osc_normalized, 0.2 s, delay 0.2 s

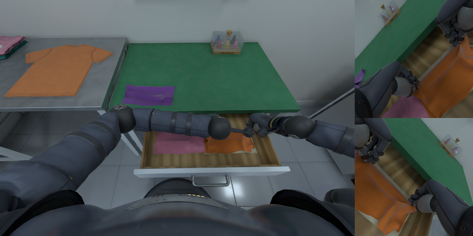R 408 -339 704, -3 -1 -100, 97 24 -4, 0, tips 13 46 124, 22 50 126, 1 50 125, -13 47 122, -28 49 109. L 405 -163 705, -4 1 -100, -98 20 4, 0, tips 16 -40 124, 22 -51 126, 4 -47 126, -13 -47 122, -28 -49 109. Base. Head 0 57. Camera 120 0 1264, 54 0 -84, 0 -100 0

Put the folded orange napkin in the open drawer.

[0.021, 0.001, -0.028, 0.000, -0.005, -0.006, 1.00, 0.000, 0.000, 0.000, 0.000, 0.000, 0.000, 0.000, 0.000, 0.000, 0.000, 0.000, 0.000, 0.000, 0.000, 0.000, 0.025, 0.003, -0.031, -0.012, -0.012, -0.001, 1.00, 0.000, 0.000, 0.000, 0.000, 0.000, 0.000, 0.000, 0.000, 0.000, 0.000, 0.000, 0.000, 0.000, 0.000, 0.000, 0.000, 0.000, 0.000, 0.000, 0.000]
